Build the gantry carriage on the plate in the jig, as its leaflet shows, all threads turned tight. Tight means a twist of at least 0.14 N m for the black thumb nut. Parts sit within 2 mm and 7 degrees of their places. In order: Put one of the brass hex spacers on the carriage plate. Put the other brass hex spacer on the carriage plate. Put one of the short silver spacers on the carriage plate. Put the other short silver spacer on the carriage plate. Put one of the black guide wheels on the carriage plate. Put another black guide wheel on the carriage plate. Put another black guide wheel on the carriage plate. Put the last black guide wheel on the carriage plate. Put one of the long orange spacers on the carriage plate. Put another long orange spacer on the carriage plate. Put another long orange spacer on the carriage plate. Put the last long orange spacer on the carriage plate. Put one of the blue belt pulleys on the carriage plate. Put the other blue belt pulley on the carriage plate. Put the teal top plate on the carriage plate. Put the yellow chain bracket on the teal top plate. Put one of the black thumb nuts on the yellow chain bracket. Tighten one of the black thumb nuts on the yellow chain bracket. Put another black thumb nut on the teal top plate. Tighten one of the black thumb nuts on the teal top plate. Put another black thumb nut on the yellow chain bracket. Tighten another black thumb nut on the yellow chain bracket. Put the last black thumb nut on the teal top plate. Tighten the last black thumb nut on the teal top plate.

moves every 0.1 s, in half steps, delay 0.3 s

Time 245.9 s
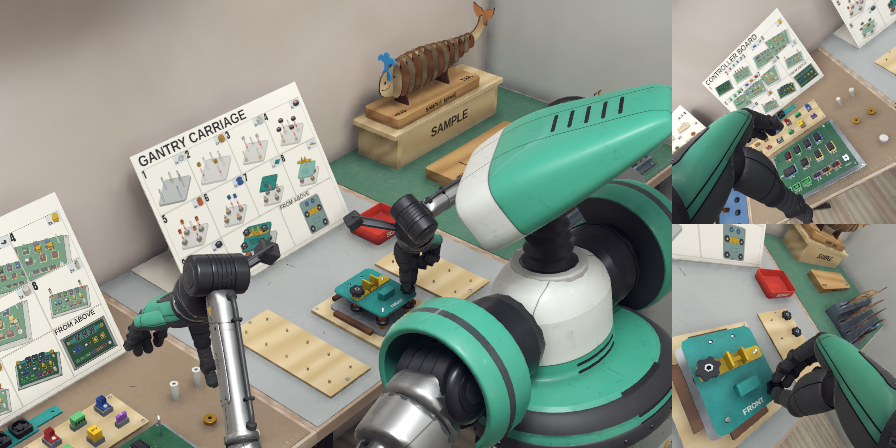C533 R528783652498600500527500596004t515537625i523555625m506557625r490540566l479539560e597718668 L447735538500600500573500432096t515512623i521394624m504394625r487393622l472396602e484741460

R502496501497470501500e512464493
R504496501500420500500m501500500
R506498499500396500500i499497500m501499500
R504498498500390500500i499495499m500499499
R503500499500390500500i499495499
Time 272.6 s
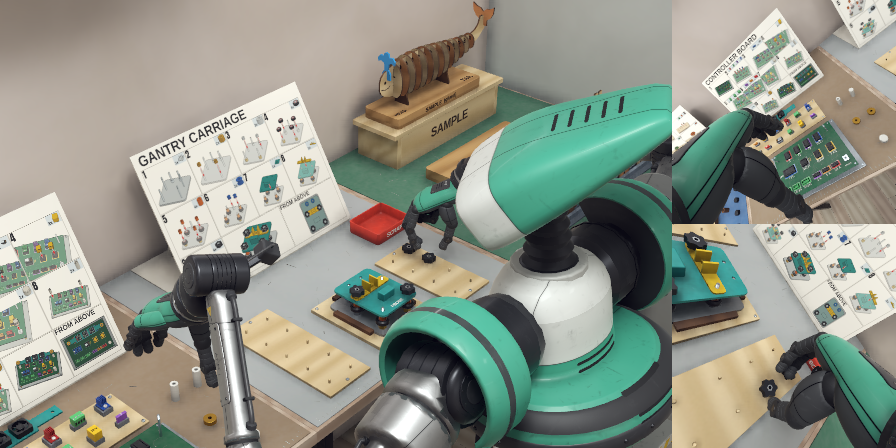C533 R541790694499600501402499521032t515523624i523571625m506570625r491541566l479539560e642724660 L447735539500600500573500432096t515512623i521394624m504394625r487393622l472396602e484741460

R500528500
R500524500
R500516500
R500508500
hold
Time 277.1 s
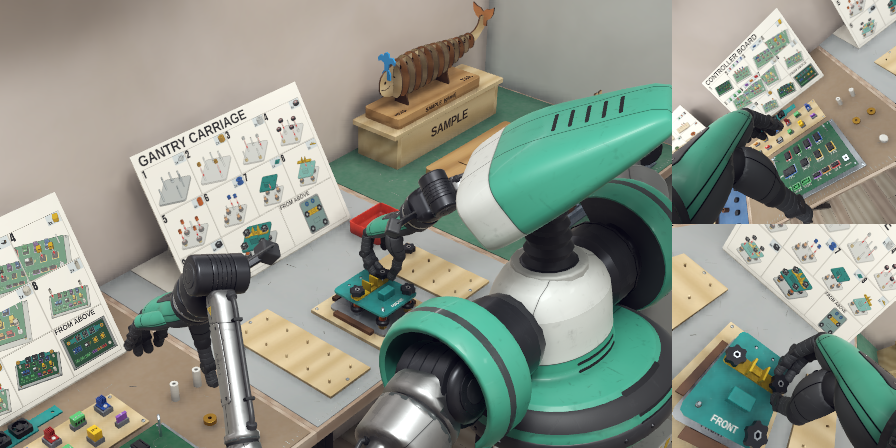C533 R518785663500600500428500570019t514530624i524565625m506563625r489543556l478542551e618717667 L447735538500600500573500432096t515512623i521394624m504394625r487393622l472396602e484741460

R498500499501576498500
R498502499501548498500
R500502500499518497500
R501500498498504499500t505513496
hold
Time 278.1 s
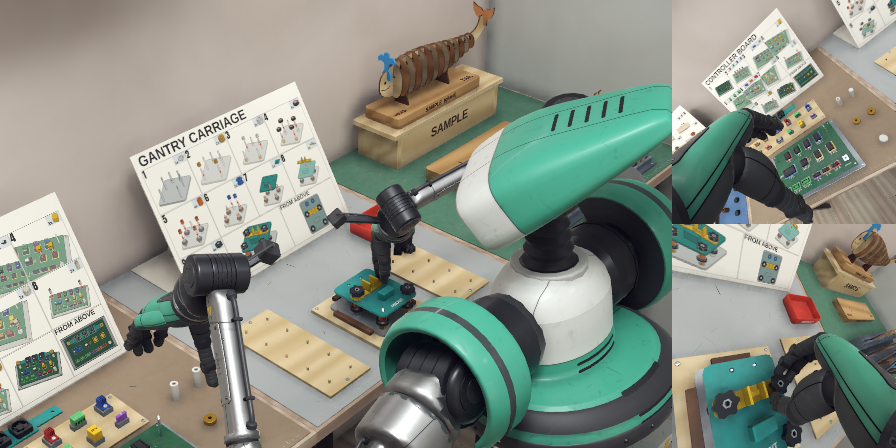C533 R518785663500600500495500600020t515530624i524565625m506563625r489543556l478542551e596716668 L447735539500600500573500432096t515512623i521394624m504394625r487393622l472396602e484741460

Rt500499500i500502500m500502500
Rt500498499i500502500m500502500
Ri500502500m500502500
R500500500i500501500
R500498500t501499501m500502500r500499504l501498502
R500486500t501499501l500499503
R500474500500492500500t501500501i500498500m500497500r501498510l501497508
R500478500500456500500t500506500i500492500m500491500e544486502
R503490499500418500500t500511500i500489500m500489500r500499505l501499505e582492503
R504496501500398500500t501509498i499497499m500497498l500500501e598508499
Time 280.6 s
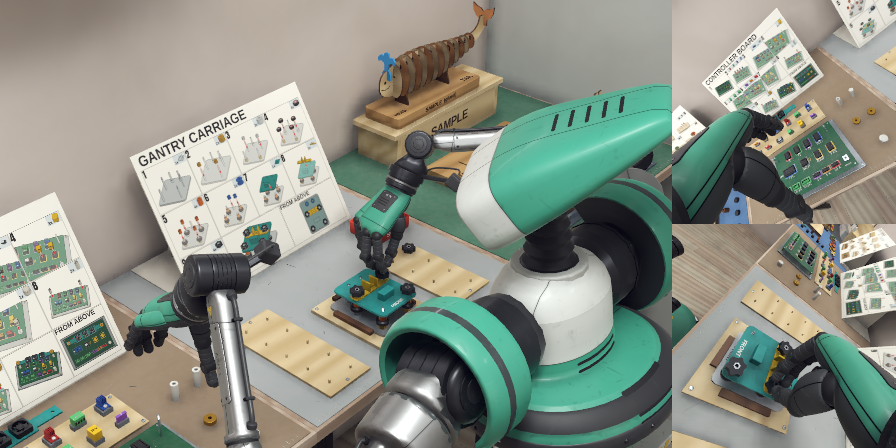C533 R518781664500600501435501424003t515538624i523556626m506556625r490540566l479539559e612723669 L447735539500600500573500432096t515512623i521394624m504394625r487393622l472396602e484741460

R498500499501392498500e400486478
R500500500502414497500
R499496502504456498500
hold
hold
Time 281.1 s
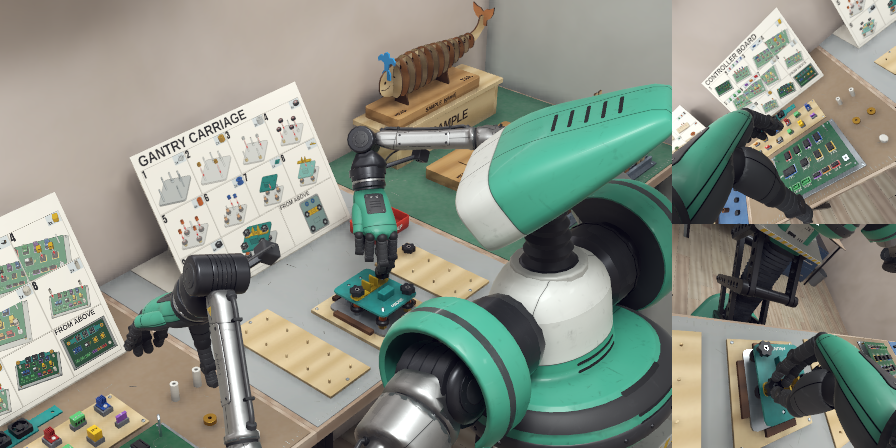C533 R517781663498600499528500404004t515537624i523556626m506557625r490540566l479539560e586723666 L447735539500600500573500432096t515512623i521394624m504394625r487393622l472396602e484741460

R502500501500500500500
hold
hold
R500508500
R502516501500508500500
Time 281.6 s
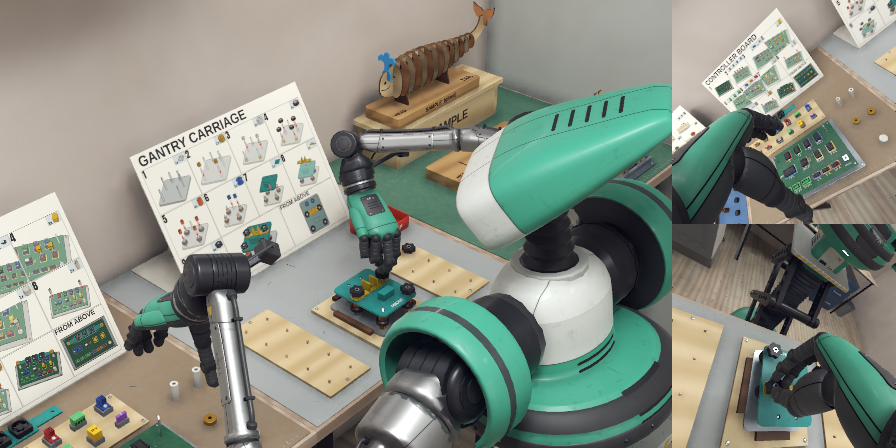C533 R517781663499600500546501411004t515537624i523556626m506557625r490540566l479539560e581723664 L447735539500600500573500432096t515512623i521394624m504394625r487393622l472396602e484741460

R502514501500548500500i500501500
R501514503500592500500e572502521
R502514504500614500500
R502512504500618500500
R502514504500618500500i501503500e613498507
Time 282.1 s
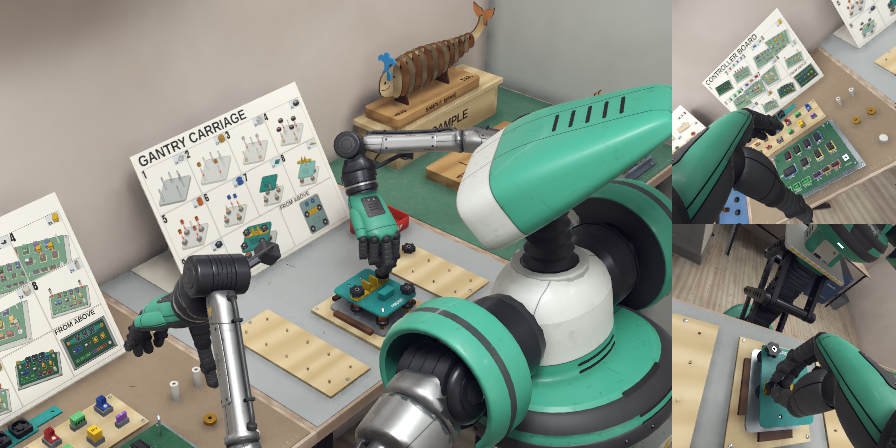C533 R517782663499600500533501406003t515537624i523554625m506556625r490540566l479539560e584724665 L447735538500600500573500432096t515512623i521394624m504394625r487393622l472396602e484741460

R502514504500616500500e606490498
R503512502500608500500i501503501e594488492
R503512502500600500500e571488489
R503512502500592500500t500503499i500502501m500499500e553488489
R504512501500584500500t499500500i500501501m500500501e537488491
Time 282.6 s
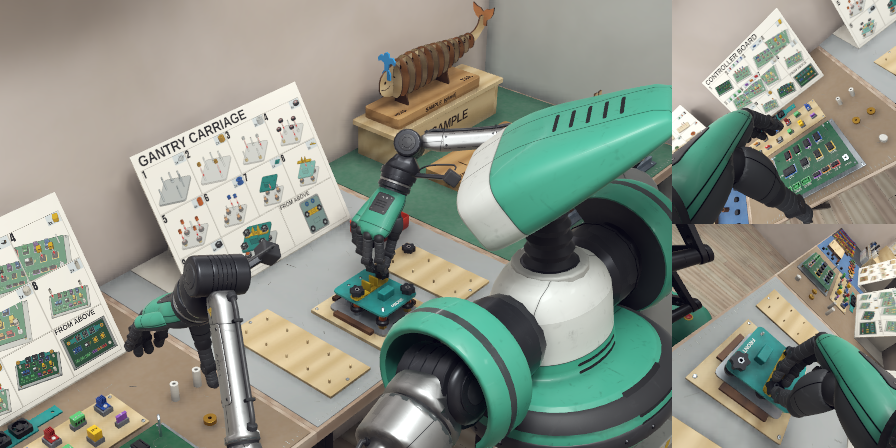C533 R517782663499600501433500426004t515537624i524556624m506556625r490540566l479539560e612722669 L447735538500600500573500432096t515512623i521394624m504394625r487393622l472396602e484741460

R503512499498580499500i500501501e520490494
R503514499498580499500t500499500e507496497
R503514499499582497500i500502501e496502502
R503514499499584497500i500503501e474502507
R503514499499592497500e453494510
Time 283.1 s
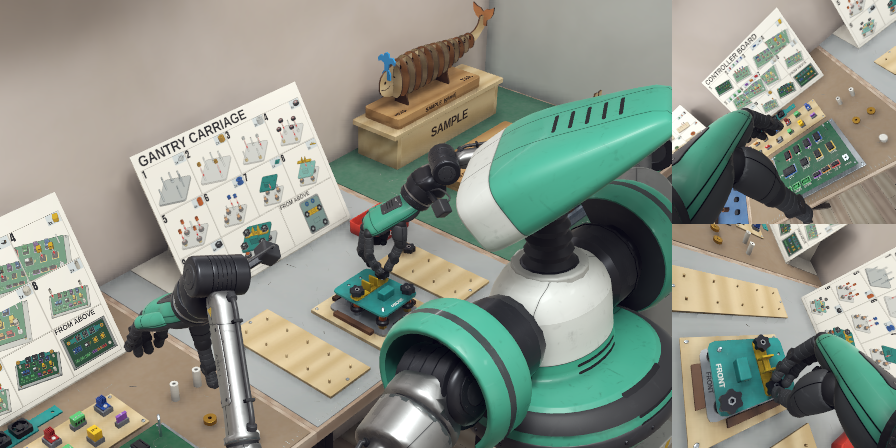C533 R517781663499600501400499499003t515538624i524555625m506556625r490540566l479539560e625718666 L447735538500600500573500432096t515512623i521394624m504394625r487393622l472396602e484741460

R503514499499604497500i500503501
R501514498499612497500m500501500
R501514498499616497500e385496504
R500514500499618497500i501503501e385498497
R502514501499618497500m500502501e391506488
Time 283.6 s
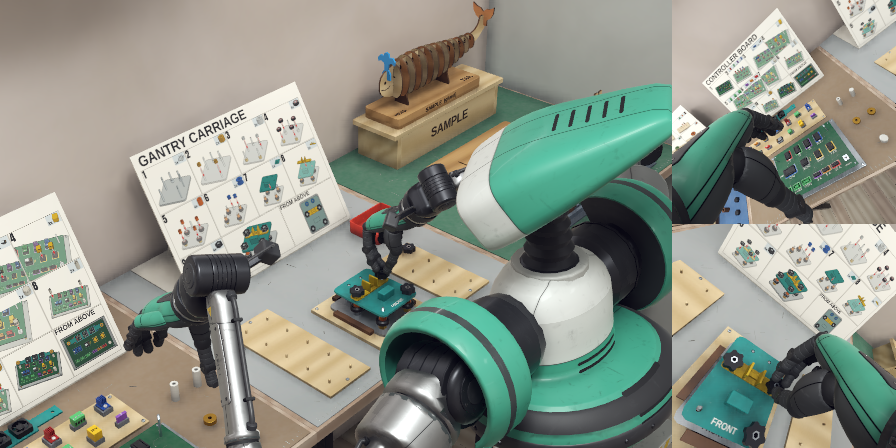C533 R517781663499600500432500573004t515537624i523556625m506556625r490540566l479539560e616717668 L447735538500600500573500432096t515512623i521394624m504394625r487393622l472396602e484741460

R503514499499618497500i501505501e394502479
R501512498499618497500i501505502e406484472
R501506498499586497500i501506502e436486477
R501498498499540497500
R504494501498480499500m500501501
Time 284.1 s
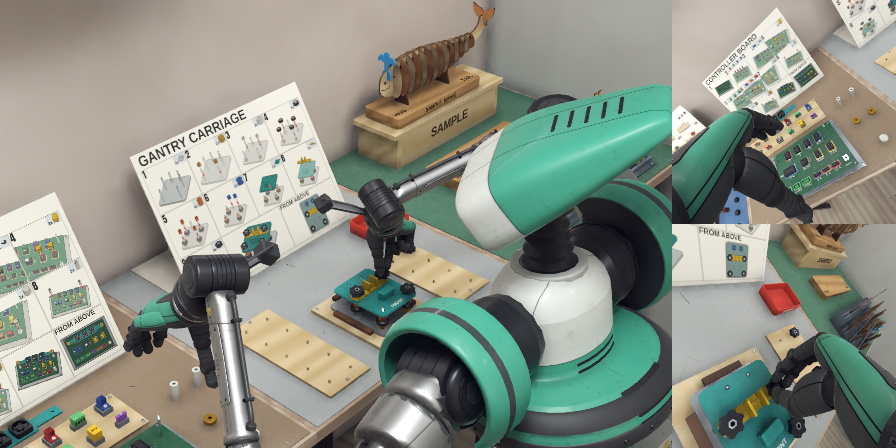C533 R517782663498600500533501594003t515537624i523555625m506556625r490540566l479539560e588716666 L447735538500600500573500432096t515512623i521394624m504394625r487393622l472396602e484741460

R504496501499424502500m500500501e549480513
R506498499500394500500i500499500m500499500
R504498498500386500500i499497499e589486517
R503500499500384500500i499497499m500499499
R502500501500384500500e615504510
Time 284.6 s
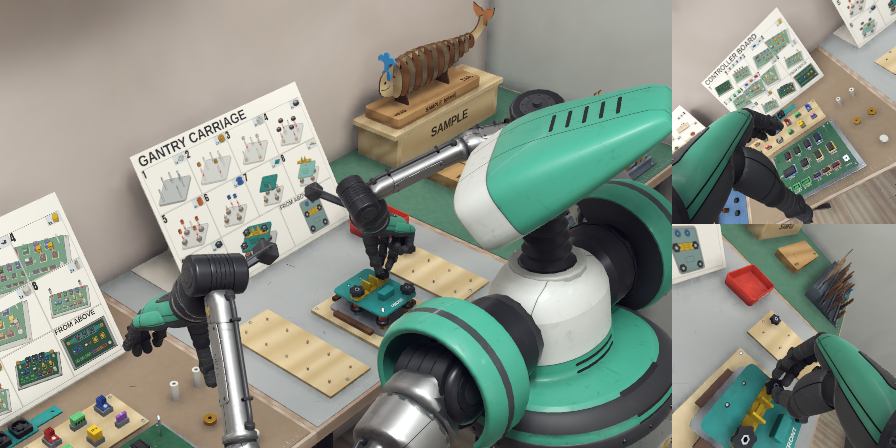C533 R517781663499600499545501589007t515537624i524560626m506558626r490540566l479539560e584712664 L447735539500600500573500432096t515512623i521394624m504394625r487393622l472396602e484741460

R502498501500386500500i500499500
R503498499499388502500
R503500502499396502500e584518492
R502500504499408502500
R499498504499416502500
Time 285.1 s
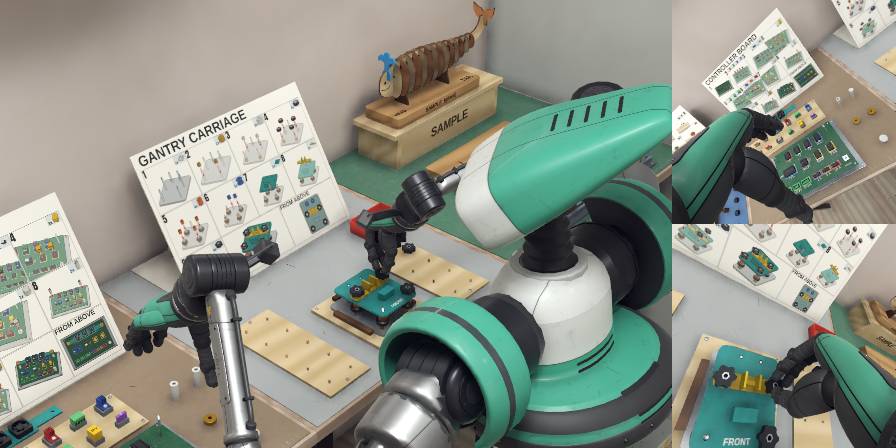C533 R518781663501600500442500582005t515537624i524557626m506557625r490540566l479539560e611712667 L447735539500600500573500432096t515512623i521394624m504394625r487393622l472396602e484741460

R499498504499420502500
R499498504499422502500
R499500502497424501500
R498500503500420500500
R498500503500412500500
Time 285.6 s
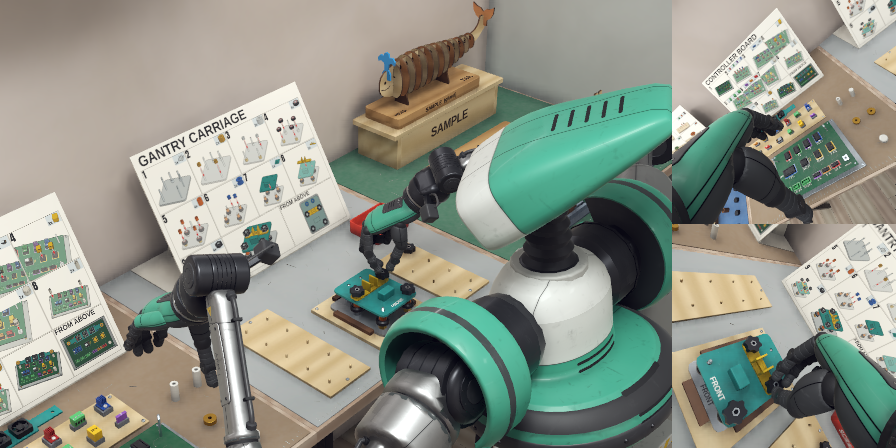C533 R518781663500600501400500509005t515537624i524557626m506557625r490540566l479539560e625715666 L447735539500600500573500432096t515512623i521394624m504394625r487393622l472396602e484741460

R499500502500404500500
R498500499500396500500e420512510
R497500501500388500500
R497498501500384500500e390504497
R498500499498382499500
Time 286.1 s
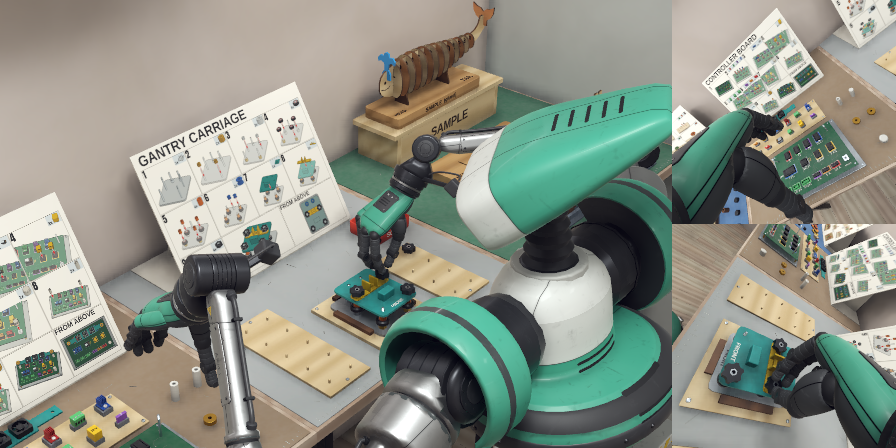C533 R518781664500600501423501436005t515537624i524557626m506557625r490540566l479539560e615720668 L447735539500600500573500432096t515512623i521394624m504394625r487393622l472396602e484741460

R498500499501382498500
R498502499501394498500e408498476
R497498501501436498500
hold
hold
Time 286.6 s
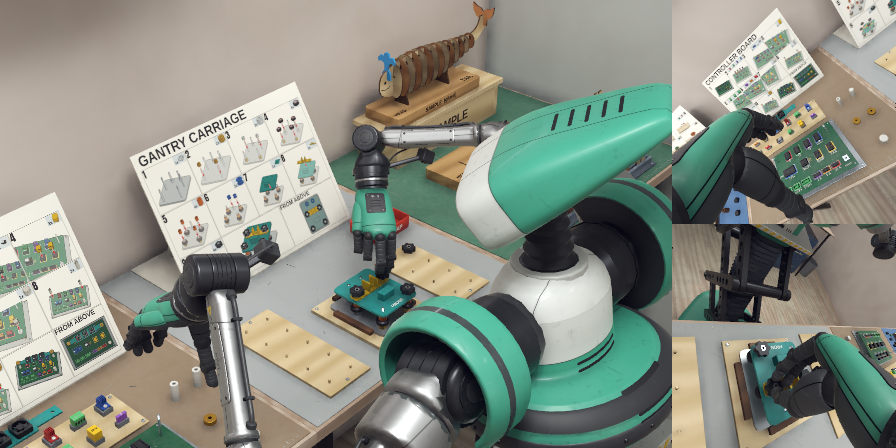C533 R517781664498600500520500402005t515537624i524557626m506557625r490540566l479539560e588722666 L447735539500600500573500432096t515512623i521394624m504394625r487393622l472396602e484741460

hold
hold
R500502500
R500510500
R502516501500506500500
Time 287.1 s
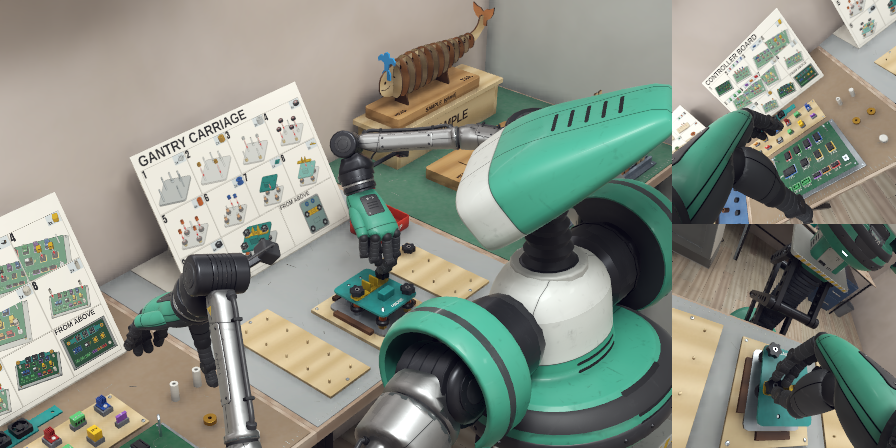C533 R517781664499600500546500411005t515537624i524557626m506557625r490540566l479539560e581721664 L447735539500600500573500432096t515512623i521394624m504394625r487393622l472396602e484741460

R502514501502548501500
R501514503502592501500e574502522
R502514504500612500500e598496521
R502514504500618500500
R502514504500620500500i500503501
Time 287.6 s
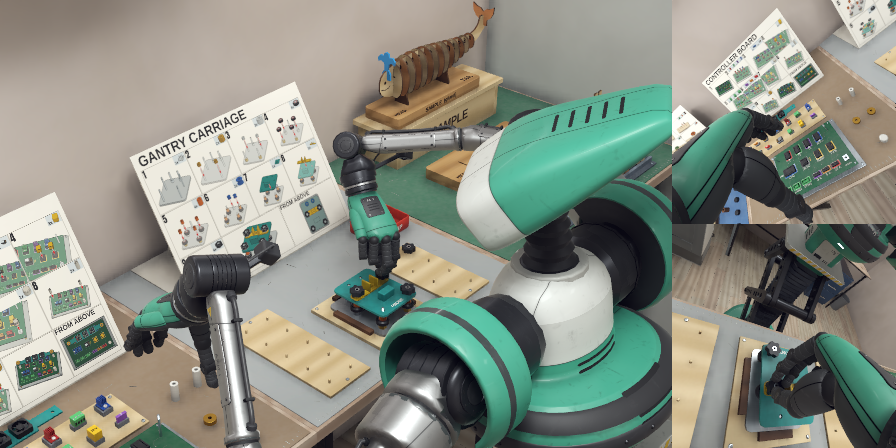C533 R517782663499600501533501406004t515537624i524555625m506556625r490540566l479539560e584722665 L447735538500600500573500432096t515512623i521394624m504394625r487393622l472396602e484741460

R502514504500618500500e608494499
R502512504500606500500e588486493
R502512504500596500500i501504501e571480489
R502514504500590500500e553478489
R503512502500582500500m500501501e537478491
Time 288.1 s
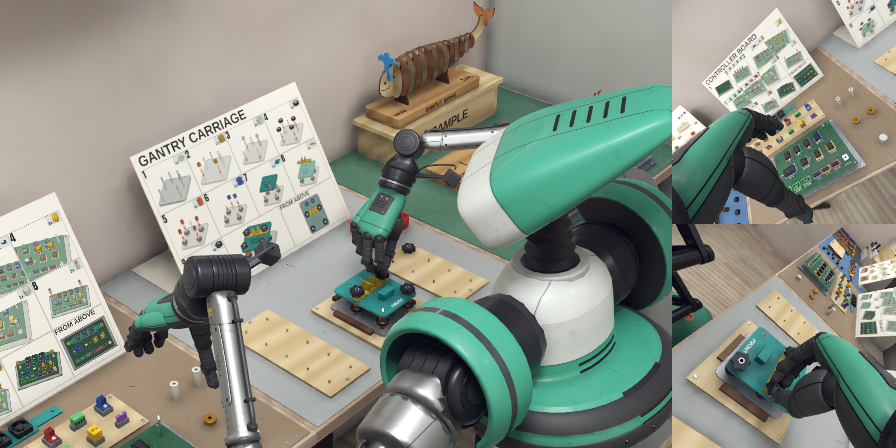C533 R517782663500600501433501426004t515537624i523555625m506556625r490540566l479539560e611720668 L447735538500600500573500432096t515512623i521394624m504394625r487393622l472396602e484741460

R503512502500576500500e523488491
R503514499500574500500i500504502e513508499 Le500502500
R503514499498578499500e502522501
R502514501499582497500e480512506
R502514501499590497500e458500509
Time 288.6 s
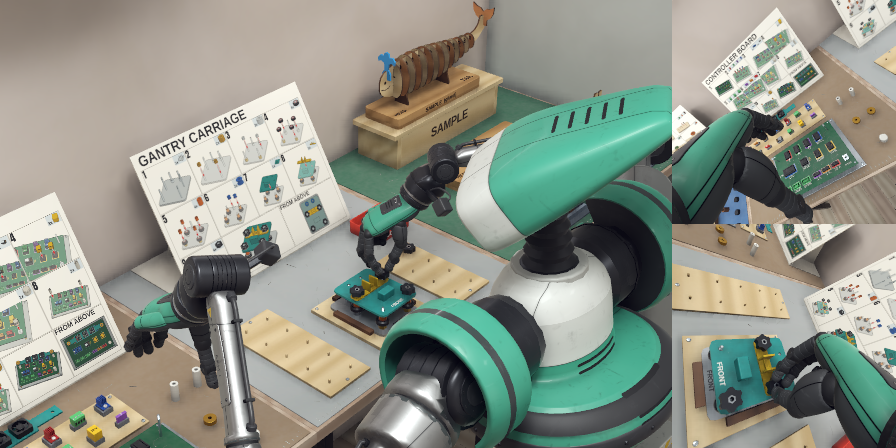C533 R518782663499600501400499496004t515537624i524556625m506556625r490540566l479539560e624715666 L447735538500600500573500432096t515512623i521394624m504394625r487393622l472396602e484741460

R502514501499602497500e433494511
R500514500499610497500e405490510
R500514500501616498500e387490505
R502514501501618498500i501505501e381494496
R502514501499618497500e385508490
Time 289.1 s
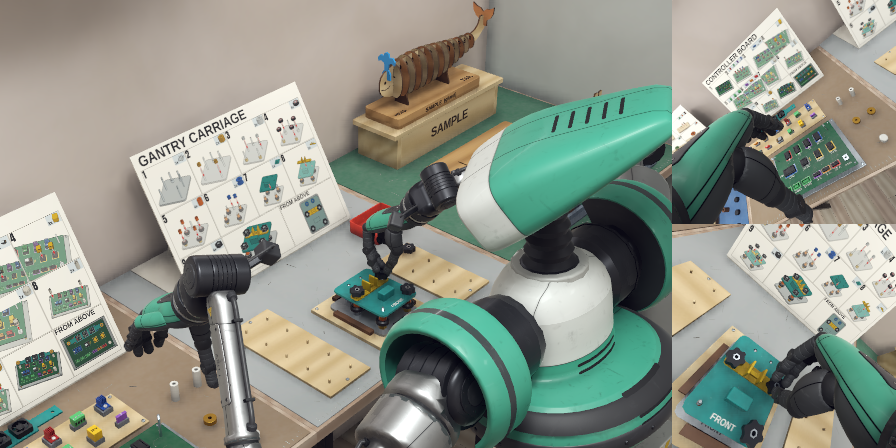C533 R517781662499600500428500569004t515537624i523556626m506557625r490540566l479539560e617716668 L447735538500600500573500432096t515512623i521394624m504394625r487393622l472396602e484741461

R500514500497618498500m501501501e398514484
R500514500498618499500e409516479
R500510500499598497500i501506501e429514480
R500500500499554497500i501506502
R502494501498500499500m500502501
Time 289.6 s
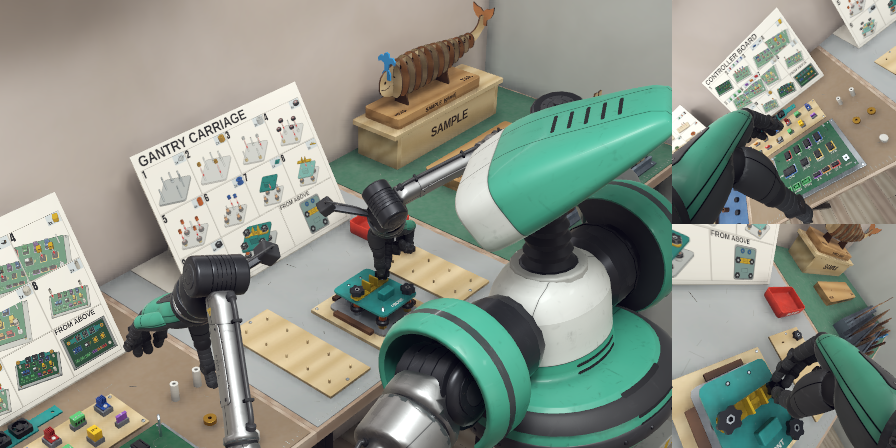C533 R517782663499600500527501596004t515537624i523555625m506556625r490540566l479539560e589715666 L447735538500600500573500432096t515512623i521394624m504394625r487393622l472396602e484741461

R503496502499442502500
R504498501499400502500i500498500m499500500e566480516
R504498498500386500500i499496499
R504498498500384500500m500499499e598490514
R503498499500384500500i500497499
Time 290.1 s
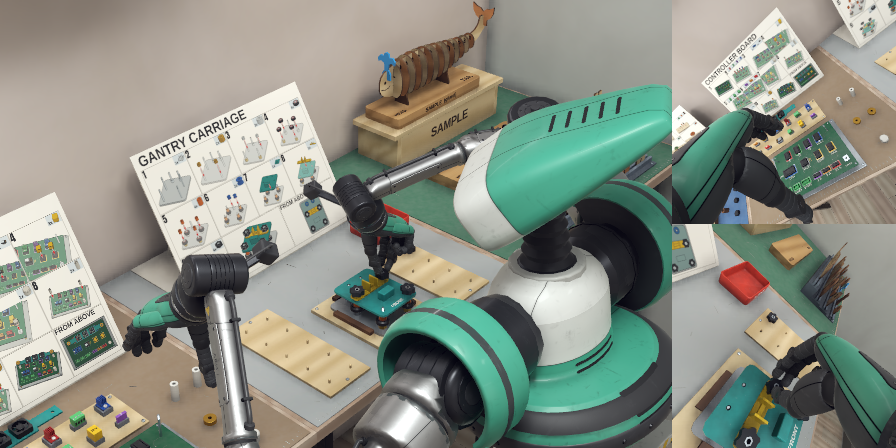C533 R517781663499600499551501586007t515537624i524561627m507557626r490540566l479539560e584716665 L447735539500600500573500432096t515512623i521394624m504394625r487393622l472396602e484741461

R502498501499384502500e618508503
R503502502499386502500
R502500501499392502500
R502498501499404502500e564510489
R501498503499414502500
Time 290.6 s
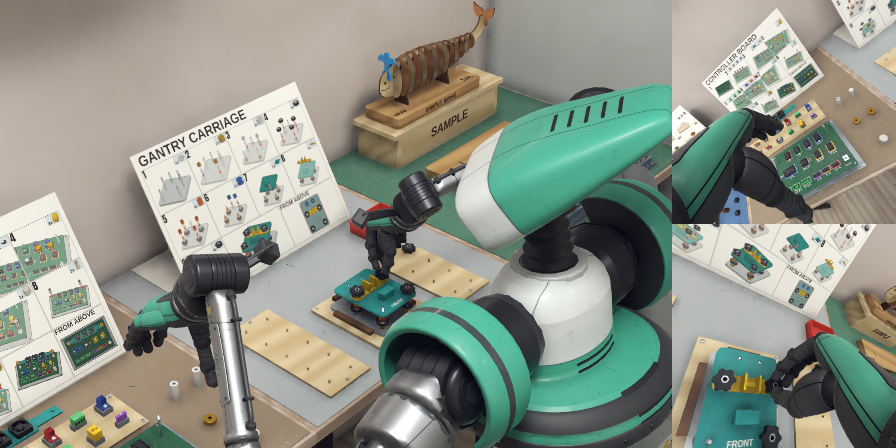C533 R518781662501600499447501585004t515537624i524557626m507556625r490540566l479539560e610714668 L447735539500600500573500432096t515512623i521394624m504394625r487393622l472396602e484741460

R499498504499418502500
R499502504499420502500
R498500506499422502500
R498498503497420501500e471502508
R499498502497414501500
